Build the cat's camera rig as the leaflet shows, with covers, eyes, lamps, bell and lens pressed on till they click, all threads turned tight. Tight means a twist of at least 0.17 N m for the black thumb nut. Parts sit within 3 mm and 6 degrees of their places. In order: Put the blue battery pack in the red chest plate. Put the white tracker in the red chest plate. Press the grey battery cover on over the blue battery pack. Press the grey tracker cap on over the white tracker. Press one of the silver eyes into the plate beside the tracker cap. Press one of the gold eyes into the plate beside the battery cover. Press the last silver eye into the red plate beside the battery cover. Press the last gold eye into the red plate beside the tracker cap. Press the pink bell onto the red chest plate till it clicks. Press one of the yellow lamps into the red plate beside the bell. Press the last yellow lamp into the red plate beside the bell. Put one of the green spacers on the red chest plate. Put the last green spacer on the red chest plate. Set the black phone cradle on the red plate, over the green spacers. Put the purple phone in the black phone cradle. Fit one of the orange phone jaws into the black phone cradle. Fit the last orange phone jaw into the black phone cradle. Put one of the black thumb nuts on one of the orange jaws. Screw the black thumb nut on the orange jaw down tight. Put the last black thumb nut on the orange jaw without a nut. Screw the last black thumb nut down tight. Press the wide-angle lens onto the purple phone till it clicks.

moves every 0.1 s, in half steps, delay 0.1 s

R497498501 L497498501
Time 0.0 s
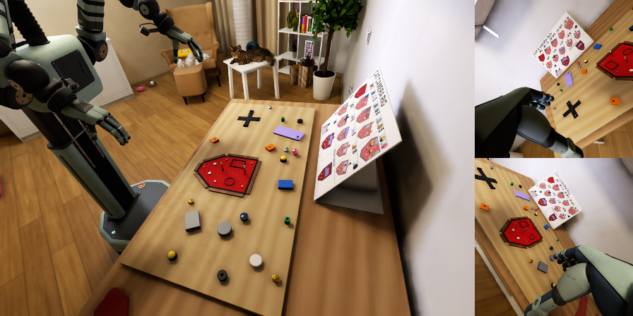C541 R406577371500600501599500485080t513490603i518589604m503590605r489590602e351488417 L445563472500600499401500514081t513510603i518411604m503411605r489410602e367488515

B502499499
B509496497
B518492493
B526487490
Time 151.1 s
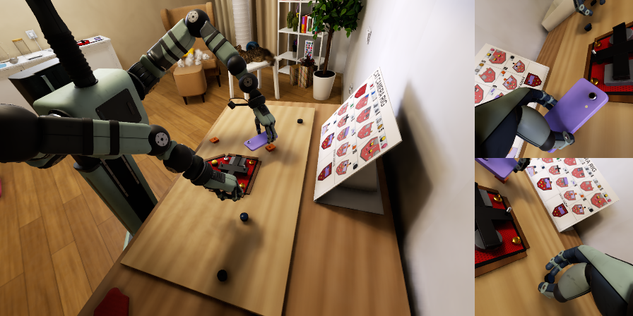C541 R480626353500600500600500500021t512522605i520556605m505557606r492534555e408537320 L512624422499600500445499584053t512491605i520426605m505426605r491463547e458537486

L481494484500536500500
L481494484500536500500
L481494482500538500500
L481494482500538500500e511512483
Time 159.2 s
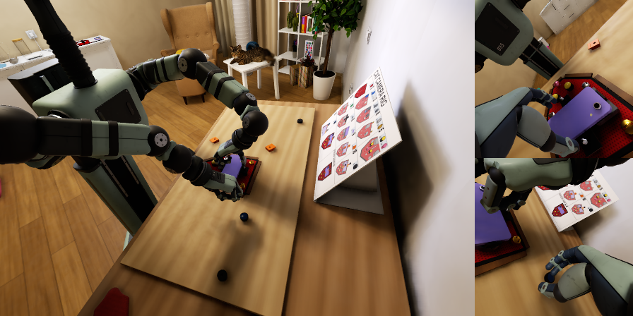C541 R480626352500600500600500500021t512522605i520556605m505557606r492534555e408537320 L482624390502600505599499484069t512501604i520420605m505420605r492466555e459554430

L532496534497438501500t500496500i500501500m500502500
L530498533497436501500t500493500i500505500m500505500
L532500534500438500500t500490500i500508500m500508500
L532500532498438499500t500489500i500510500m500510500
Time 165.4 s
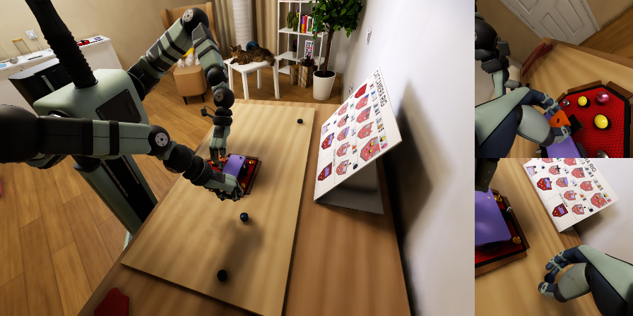C541 R480626352500600500600500500021t512522605i520556605m505557606r492534555e408537320 L471624396500600500526500597026t513481604i520443606m506442605r492466553e459534473

Lt500493499i499504499m499502500r500500499
Lt500494499r500500498
Lt501495499i500504499
Lt501496499i500503499
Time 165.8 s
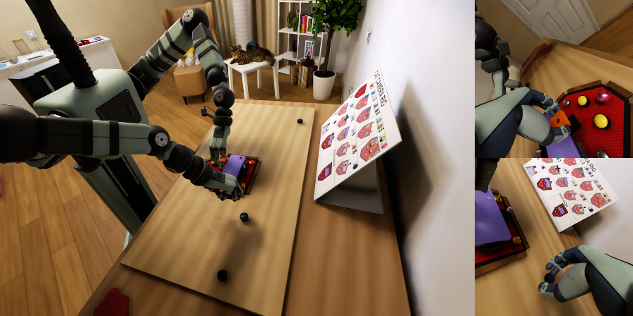C541 R480626352500600500600500500021t512522605i520556605m505557606r492534555e408537320 L471624396500600500526500597025t513480605i520444606m505442605r492466552e459534473

L496502499500498500500t501497500
L494504498m500501500r500500501
L496504499501498503500t500497500i500502500
L498502499r500500502
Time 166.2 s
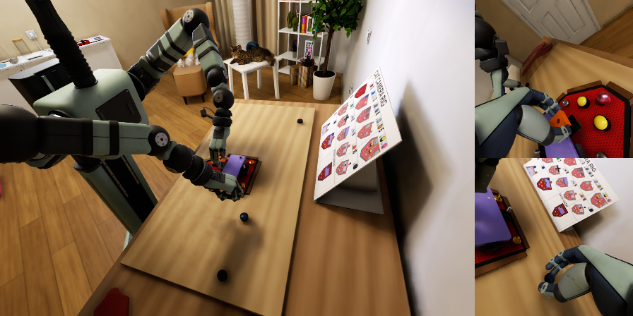C541 R480626352500600500600500500021t512522605i520556605m505557606r492534555e408537320 L470624395500600500525500597026t513481605i520444605m505443605r492466552e459534473

L499504502
L497504501t500498499
L497504501r500500501
L497504501
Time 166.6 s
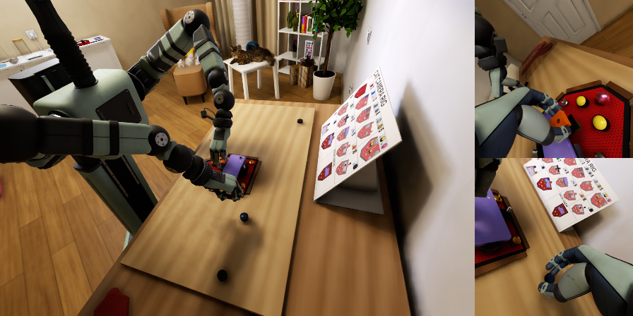C541 R480626352500600500600500500021t512522605i520556605m505557606r492534555e408537320 L471625395499600500525500597026t513481605i520444606m505442605r492466553e460535472

hold
hold
hold
L497502501498498495500
L495506502496498490500
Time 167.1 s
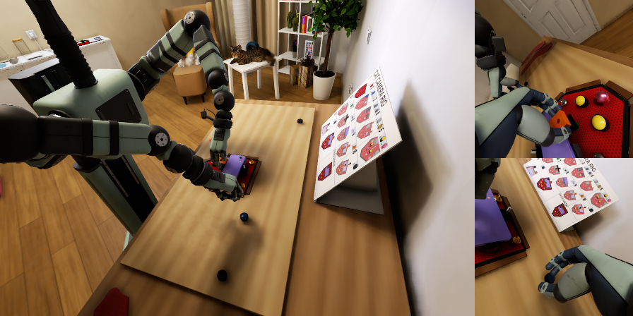C541 R480626352500600500600500500021t512522605i520556605m505557606r492534555e408537320 L471626395499600500525500597026t513482604i520444606m505442605r492466554e460535472

L495508502
L497508501
L498508499501500498500
L498510499
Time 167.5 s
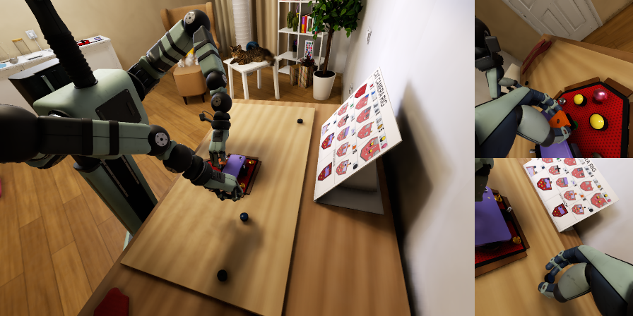C541 R480626352500600500600500500021t512522605i520556605m505557606r492534555e408537320 L470628396503600499524501597026t513482604i520444606m505442605r492466554e460536472

L497510501
L499510502t500498500
L500506500t500499500i500501500m501500500
Lt500501500i500499500m500499500
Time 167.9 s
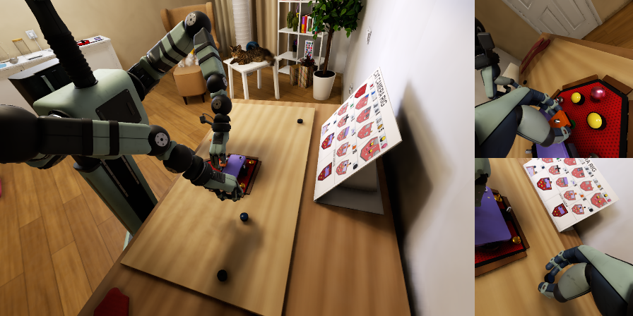C541 R480626352500600500600500500021t512522605i520556605m505557606r492534555e408537320 L470630395504600499524500597026t513482604i520444606m505442605r492466554e461537471

hold
Lt500501500i500498500m499499500
Lt500501500m500498500
Lt500503500i500496500m500496500
Lt500504500i500493500m500495500r500500501
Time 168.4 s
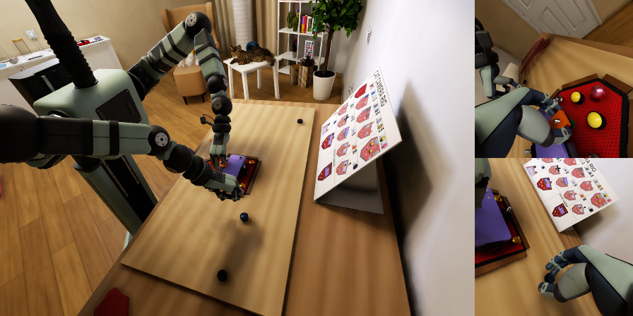C541 R480626352500600500600500500021t512522605i520556605m505557606r492534555e408537320 L470631395504600499524500597030t513483604i520442606m505441605r492466554e461537471

Lt500502500
Li500497499m500498500r500500501
Lt500499500
Lr500500501
hold
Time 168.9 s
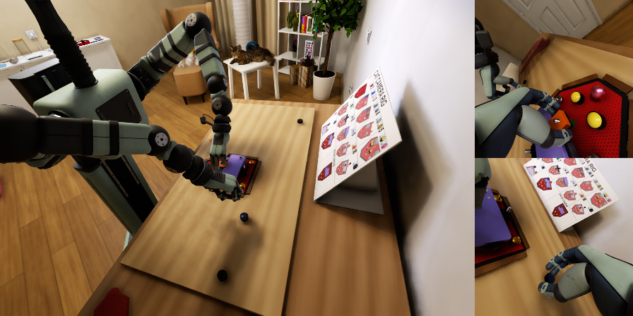C541 R480626352500600500600500500021t512522605i520556605m505557606r492534555e408537320 L470631395504600499524500597037t512485604i520436605m505436606r492466555e461537471

hold
R497494501 L499494502
R497484501e504488501 L499484502e504490501
R497470501e506474502 L497472501e504476500
R499460502e504462501 L497460501e501464496
R497450501e501458503 L497450501e498456499
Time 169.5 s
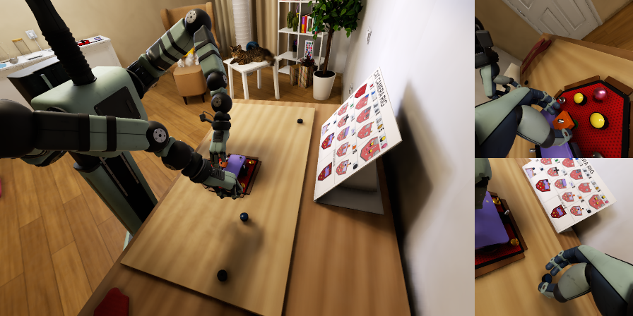C541 R480622352500600500600500500021t512522605i520556605m505557606r492534555e408533320 L471627395504600499524500597036t512485604i520436605m505436606r492466556e461534472

R497448501e499456502 L497448501e498456499
R497456501e502462501 L497454501e501460498
R498460499e504464501 L498460499e503464497
R500458500e504462501 L498460499e503464497
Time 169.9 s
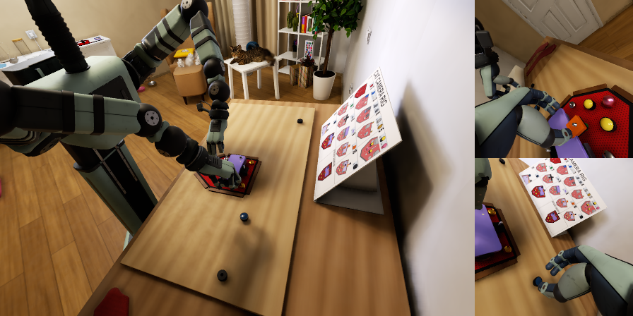C541 R480612353500600500600500500021t512522605i520556605m505557606r492534555e407524320 L470617396504600499524500597036t512485604i520436605m505436606r492466556e461524472

R499458502e504462501 L497460501e503462497
R497458501e504462501 L497456501e501460498
R497460501e504462501 L497458501e501462498
R497458501e504464501 L497460501e501464496
